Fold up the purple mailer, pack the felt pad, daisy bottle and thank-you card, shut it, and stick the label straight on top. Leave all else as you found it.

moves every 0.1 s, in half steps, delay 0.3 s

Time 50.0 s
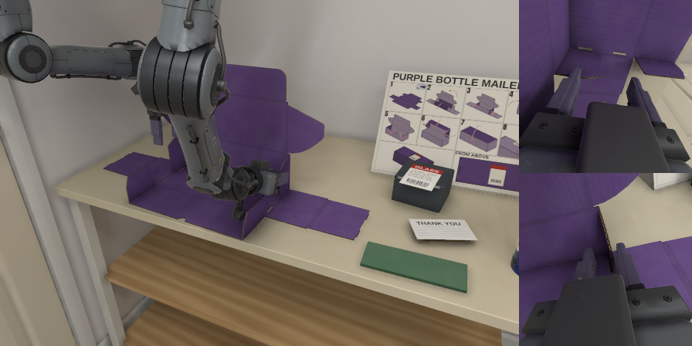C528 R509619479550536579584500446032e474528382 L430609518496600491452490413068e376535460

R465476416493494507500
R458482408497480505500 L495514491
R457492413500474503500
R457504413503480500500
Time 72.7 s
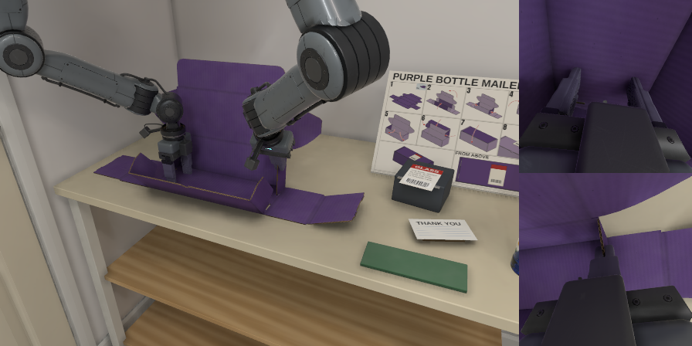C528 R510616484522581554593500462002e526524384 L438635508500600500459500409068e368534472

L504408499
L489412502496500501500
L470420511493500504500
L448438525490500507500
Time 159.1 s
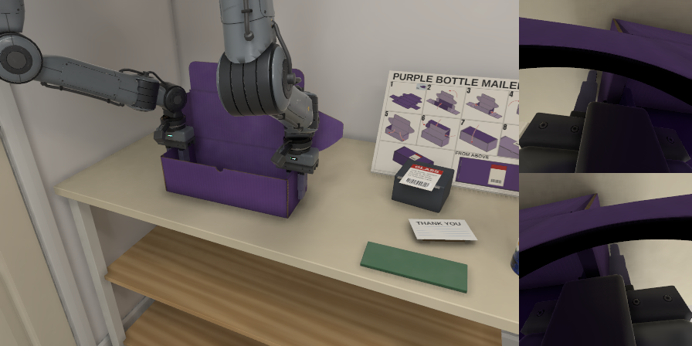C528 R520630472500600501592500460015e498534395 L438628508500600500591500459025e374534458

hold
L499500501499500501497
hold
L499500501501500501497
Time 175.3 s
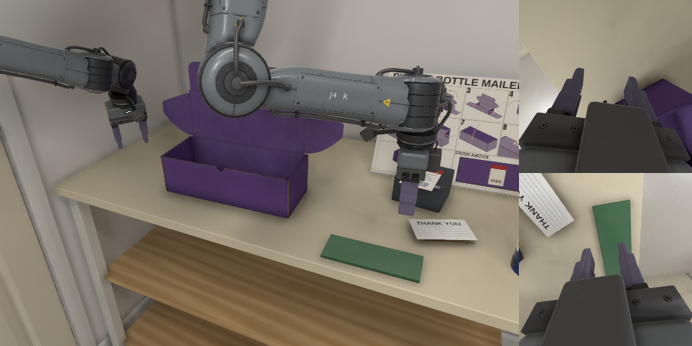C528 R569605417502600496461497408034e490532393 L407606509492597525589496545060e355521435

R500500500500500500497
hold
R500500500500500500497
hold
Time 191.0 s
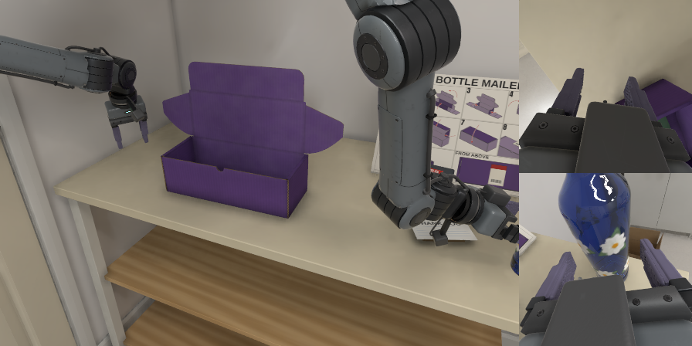C528 R627609405594534503504500400094e543518376 L407606509492597525589496545060e355521435

R540516502
R537516502
R524508500
hold
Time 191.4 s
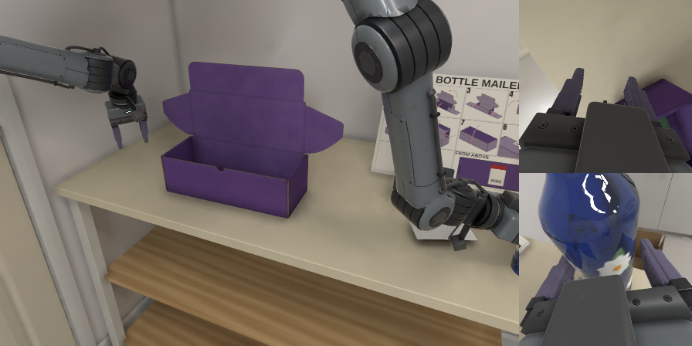C528 R636612405594534503504500400094e543521384 L407606509492597525589496545060e355521435

R500500497500500500500
R501500499500500500460
R500500500500500500460
R500500500500500500460
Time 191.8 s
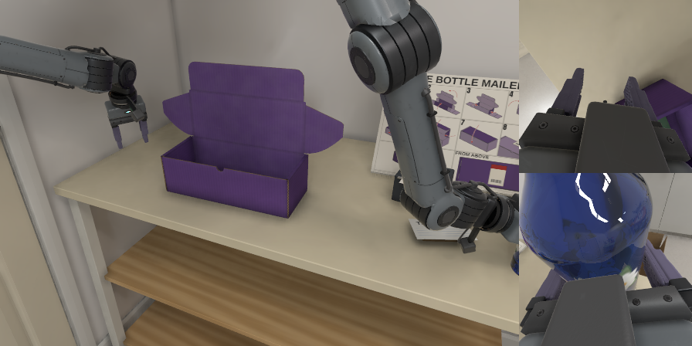C528 R639613405594534503504500400094e544522388 L407606509492597525589496545060e355521435

hold
hold
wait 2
R500500500500500500460
R500500500500500500460
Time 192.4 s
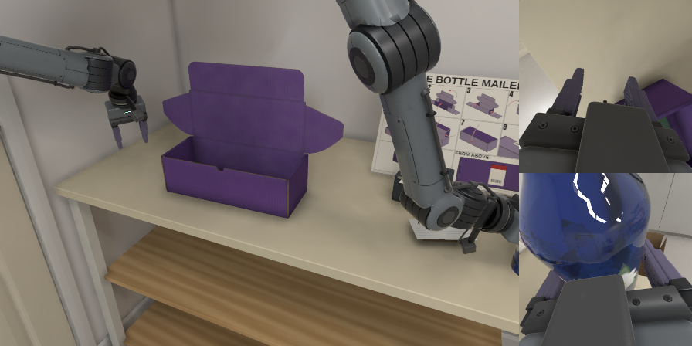C528 R639613405594534503504500400091e543523388 L407606509492597525589496545060e355521435

R500500500500500500490
R500500500500500500490
R501500499500500500490
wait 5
R500470500
R500438500
R500422500501500501500
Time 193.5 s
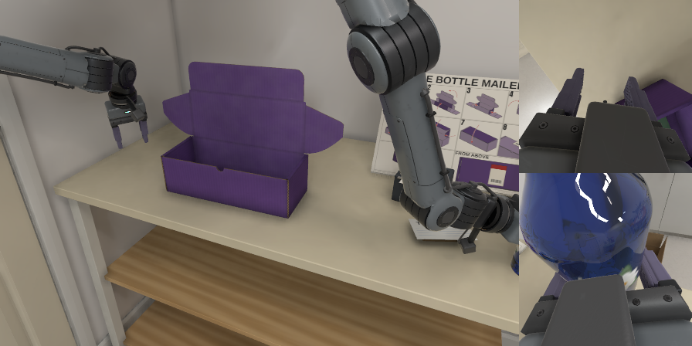C528 R639613405594534503504500400078e543523389 L407606509492597525589496545060e355521435

R478428514505502509500e538428423
R455440527506504516500e536426433
R436460536509504525500e527434446
R424474541511504530500e521442457
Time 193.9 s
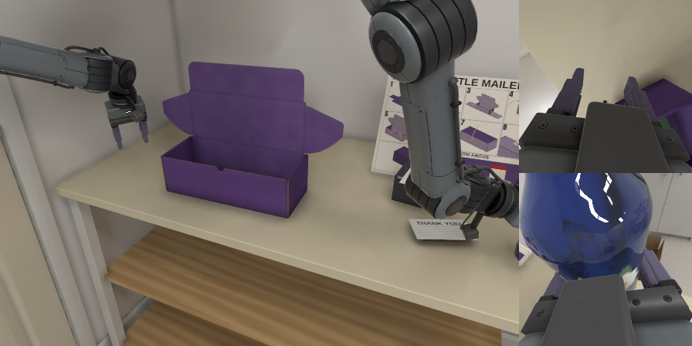C528 R637601405593536503503500400078e551509370 L407606509492597524589496545060e355521435

R417480545511506533500e515450465
R414482548512506535500e507458469
R412482549512506535500e499468472
R411484547512506535500e486480472
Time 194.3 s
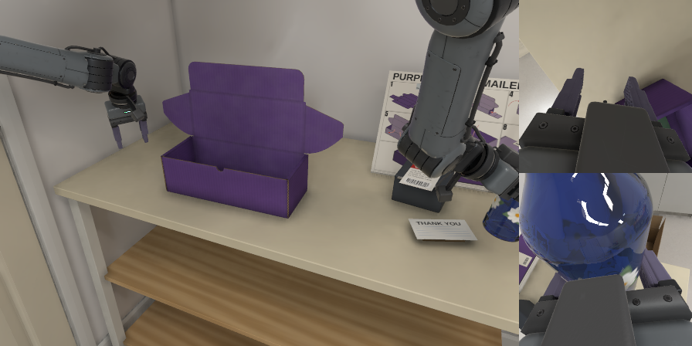C528 R621594413584554502498507400078e555496360 L407606509492597525589496545060e355521435

R409484549512506535500e469496471
R409484549512506535500e449516470
R409484549512506535500e429536475
R409484549512506535500e409554485
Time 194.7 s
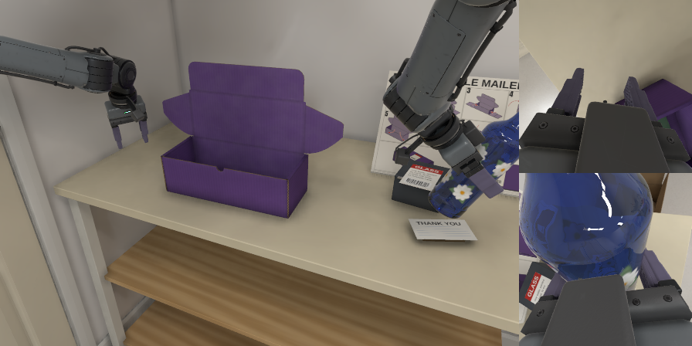C528 R601591423567574504491513401078e552491353 L407606509492597525589496545060e355521435

R409486549511506533500
R409490549511508533500
R408494553510506529500e398582543
R406496554506506524500e418570552
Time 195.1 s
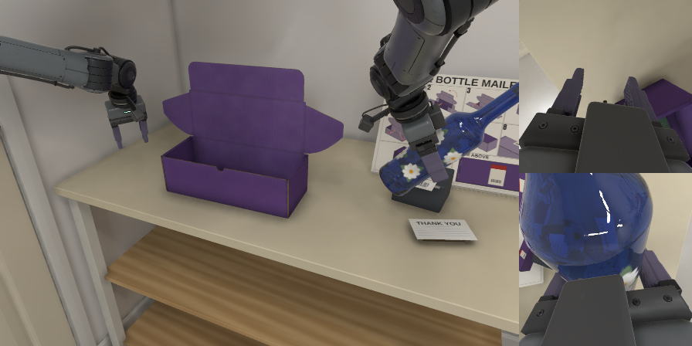C528 R581588433545589508482518403078e533503350 L407606509492597525589496545060e355521435

R408498553503504521500
R405502556503502519500
R403506557502504517500
R406510554500504518500
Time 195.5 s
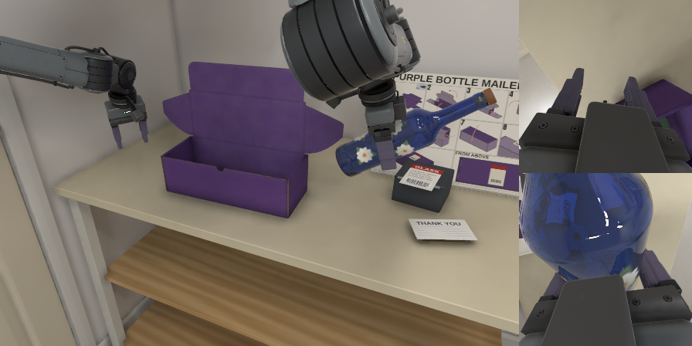C528 R560587443526596511474518405078e513518360 L407606509492597525589496545060e355521435

R405512556500502518500
R405512556502502517500
R408510553502502517500
R406512551502502517500e478516538
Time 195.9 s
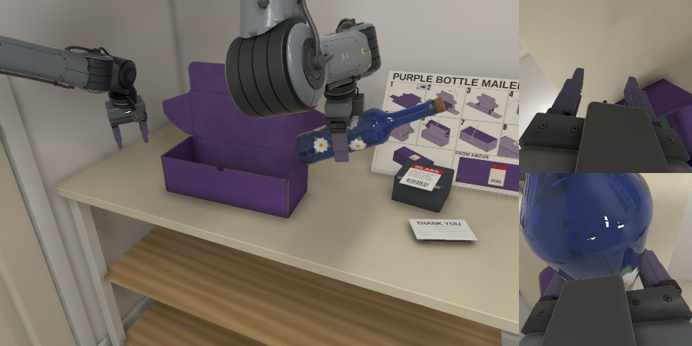C528 R539590455513599511469515406078e500526371 L407606509492597525589496545060e355521435

R405512553502502517500e488516538
R409512552500502518500e481514539
R406510554500502518500e475512541
R406510554502504517500e481510539
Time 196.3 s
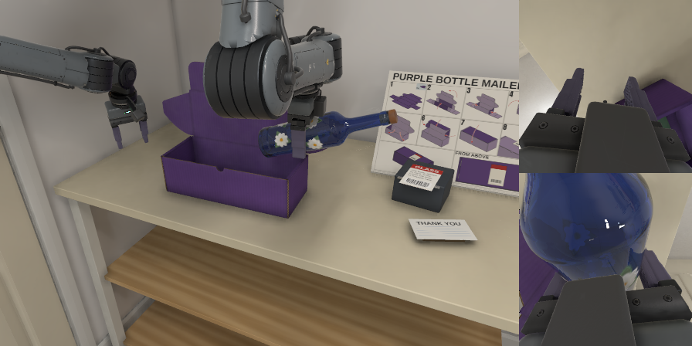C528 R517593467500599512466511407078e497529378 L407606509492597525589496545060e355521435

R408510553502502517500e482510537
R408510553502502517500
R408510553502502517500
R408510553500502518500
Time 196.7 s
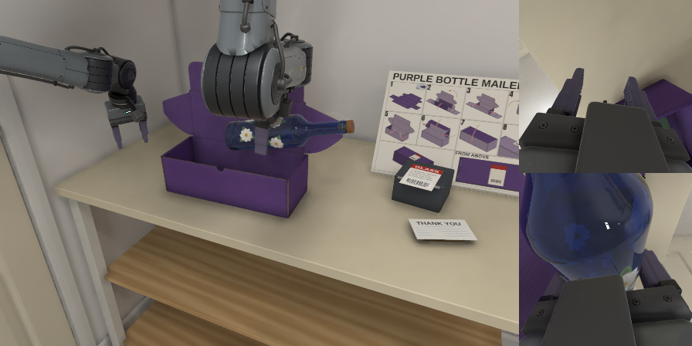C528 R496596479487598513462507408078e493531387 L407606509492597525589496545060e355521435

R408510553499504517500
R417508548502502514500
R453502526502500509500
hold
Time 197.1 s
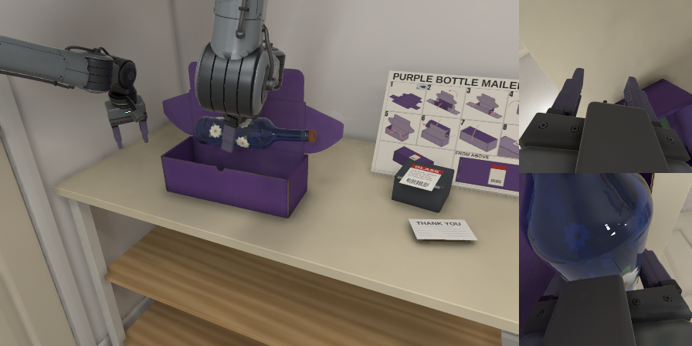C528 R475599490473596513460501408078e487533398 L407606509492597525589496545060e355521435

hold
hold
hold
hold
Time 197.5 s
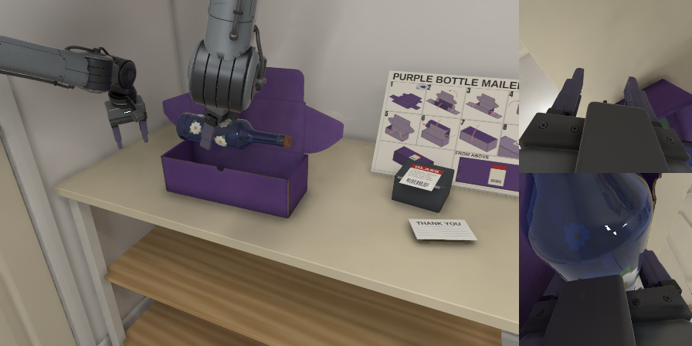C528 R466600495468594514460500408078e486533401 L407606509492597525589496545060e355521435

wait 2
R503530503e526506509
R504562504
R505570503
R501564501
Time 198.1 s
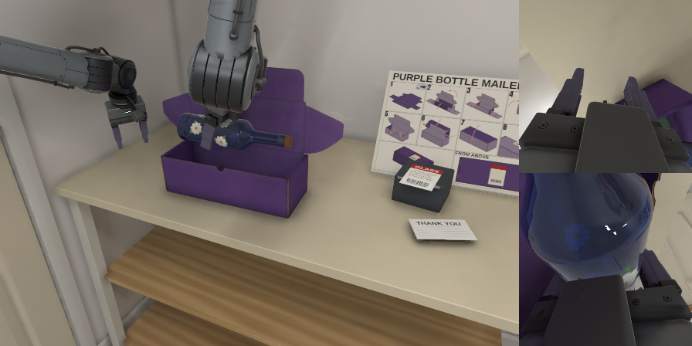C528 R466601495468594514460500408078e488533401 L407606509492597525589496545060e355521435

R501560501
R503556503
R503548500
R503538500
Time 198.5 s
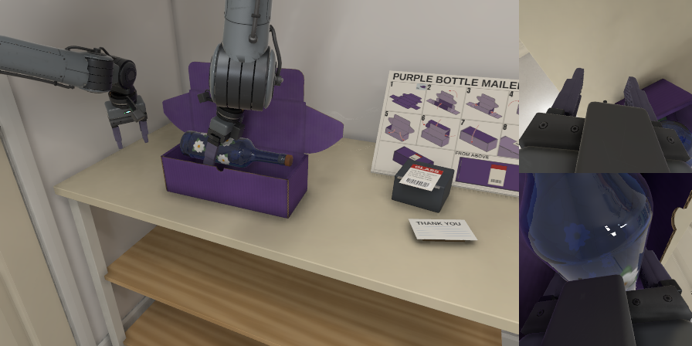C528 R467617496468594514460500408078e494534406 L407606509492597525589496545060e355521435

R501530499e512502516
R501524501499500499510e511502515
R501514501e504502507
R499502501
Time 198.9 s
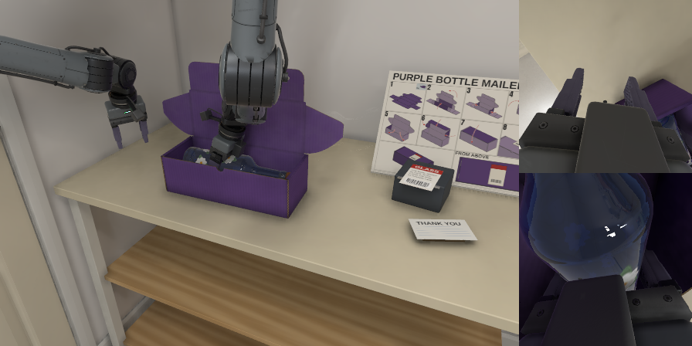C528 R467628496468594514460500408078e497535410 L407606509492597525589496545060e355521435

hold
hold
hold
hold
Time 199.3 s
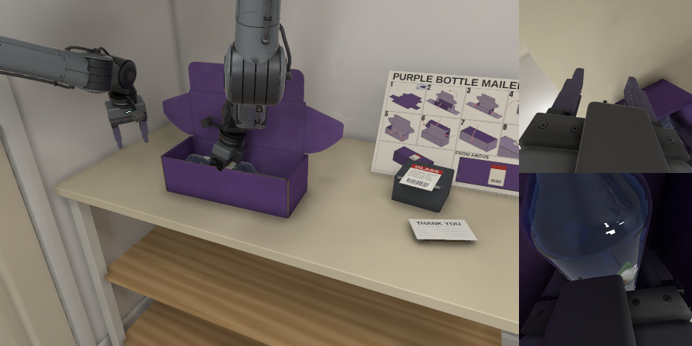C528 R467630496469594514460500408088e497535411 L407606509492597525589496545060e355521435

hold
R499454499
R500408497
R502394493e474494456
R510400491e471492464
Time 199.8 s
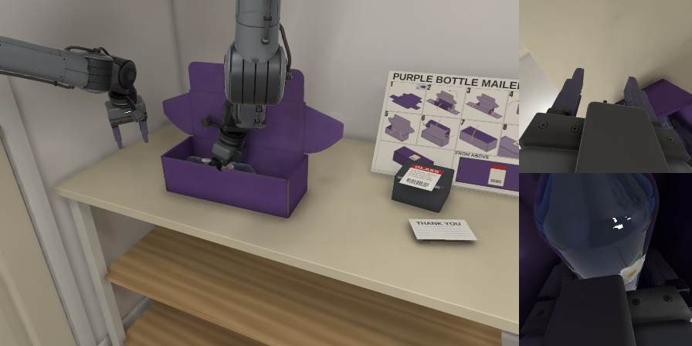C528 R467626496469594514460500408088e496535409 L407606509492597525589496545060e355521435

R541424477495500494500
R570452459489498488500
R591476448487498485500
R596490446487498485500
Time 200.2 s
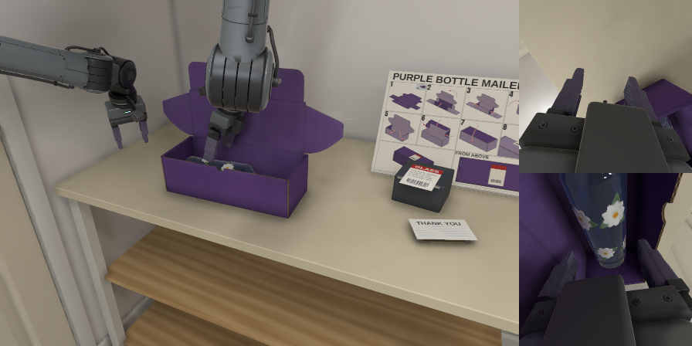C528 R471605493471595513460500408088e490534400 L407606509492597525589496545060e355521435

R598496445485498484500
R599498443485498484500
R601498445487498482500
R598498445487498482500
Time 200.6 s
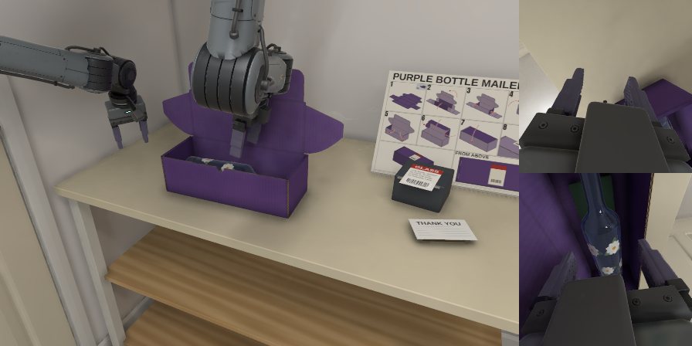C528 R492601482482598503461496408088e489533395 L407606509492597525589496545060e355521435

R598498445487498485500e520502490
R598496445487498485500e523502493
R598496447485498484500e533502489
R599498449488498484500e539502487
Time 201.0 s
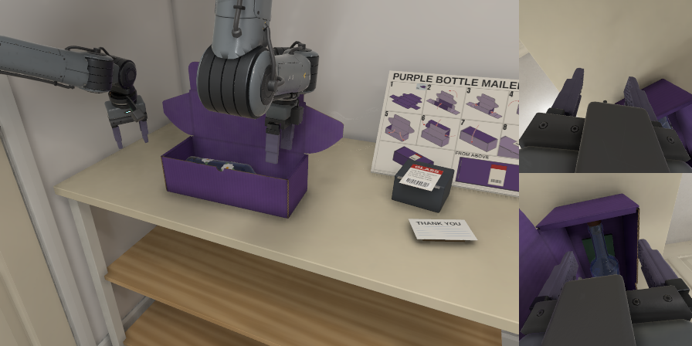C528 R514601469494600493461492408088e492532392 L407606509492597525589496545060e355521435

R599500452492494488500
R599502455496492493500
R599504460501490499500
R598506463505486503500
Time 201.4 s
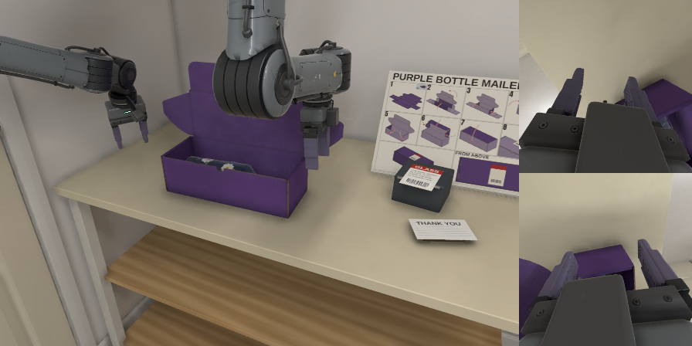C528 R536600458506599485463488408088e499533389 L407606509492597525589496545060e355521435

R597506467507486505500
R598506466507486505500
R600508467505486503500
R600508467505486503500e561502523
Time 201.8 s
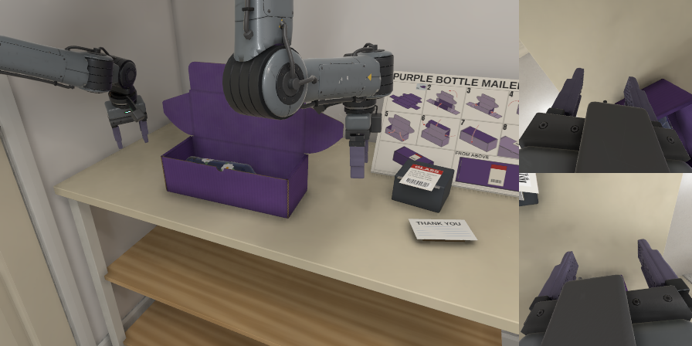C528 R559602450505599489472491404088e502533393 L407606509492597525589496545060e355521435

R600506467508486503500e573498518
R600506467508486503500
R598510466507486505500
R592518468507486505500
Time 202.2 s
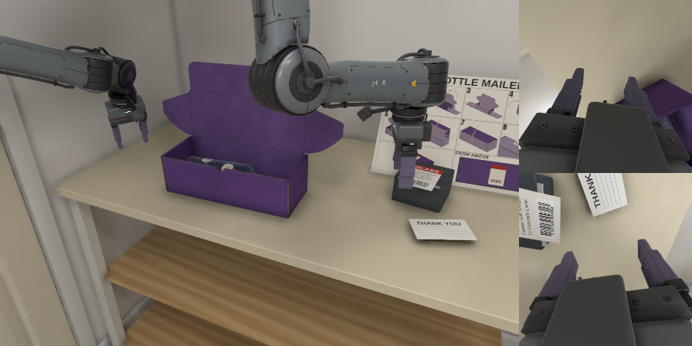C528 R581604443503600495483495402088e514534399 L407606509492597525589496545060e355521435

R571546477505490503500
R543568485
R519548491499498499500
R503516497
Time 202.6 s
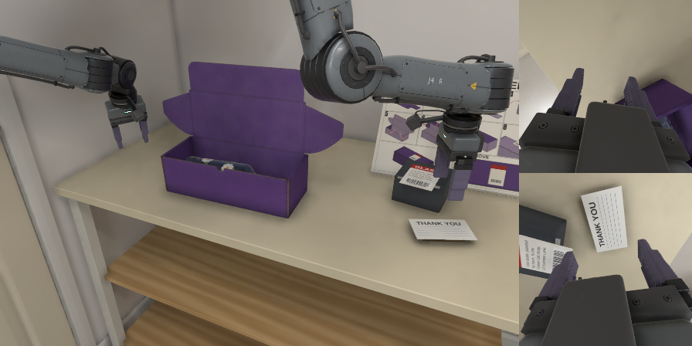C528 R601609437499600500493500400088e533529397 L408606509492597525589496545060e355521435

hold
R497502500
R499506501
R496536501
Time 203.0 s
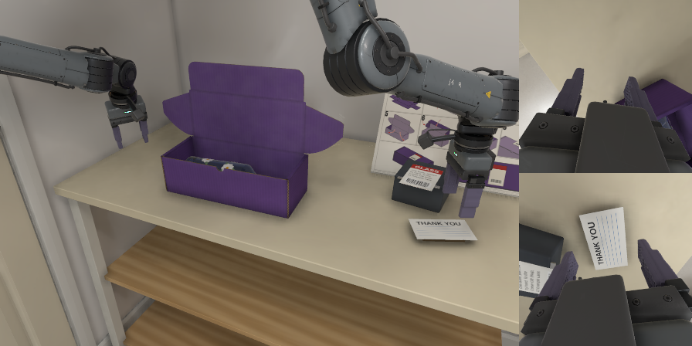C528 R603616436500600499494499400088e537528396 L407606509492597525589496545060e355521435

R493566501
R496566498501502499500
R500554500501502499500
R500542500
